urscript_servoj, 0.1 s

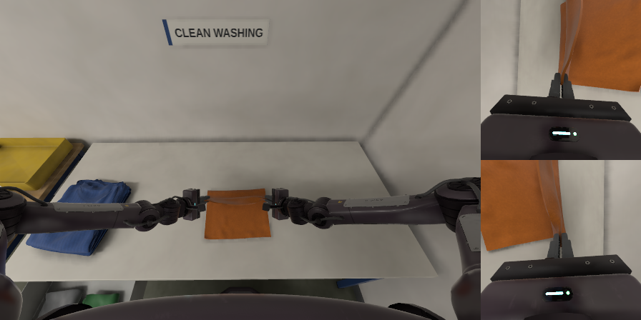R joints 67 45 -123 97 7 -28 18, 508 -119 936, 60 35 -72, 76 1 64, 4. L joints 65 50 -122 96 10 -17 15, 506 144 936, 58 -43 -69, -77 0 -64, 3. Torso joints 937. Base. Head 0 50. Camera 134 0 1644, 64 0 -77, 0 -100 0
servoj([1.1671, 0.7847, -2.1517, 1.6986, 0.1214, -0.4830, 0.3228]) # right
rq_move(246) # right
servoj([1.1360, 0.8797, -2.1357, 1.6762, 0.1752, -0.2934, 0.2611]) # left
rq_move(248) # left
set_torso([0.937])
set_base([0.000, 0.000, 0.0000])
set_head([-0.0013, 0.8714])

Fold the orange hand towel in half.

servoj([1.0968, 0.7798, -2.1591, 1.6886, 0.2019, -0.4968, 0.2655]) # right
rq_move(255) # right
servoj([1.0734, 0.8680, -2.1544, 1.6628, 0.2571, -0.3056, 0.2157]) # left
rq_move(255) # left
